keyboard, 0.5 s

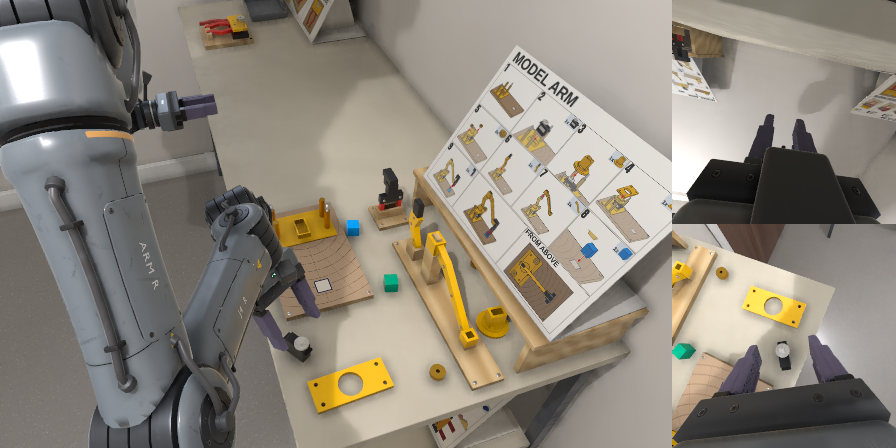R -61 695 457, 39 87 -32, -63 0 -78, 67. L -297 682 1073, 95 0 30, -30 1 95, 29. Base. Camera 793, 0 71 70, 100 -1 0

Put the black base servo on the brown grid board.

R> a14 f9 w15 q1 x18
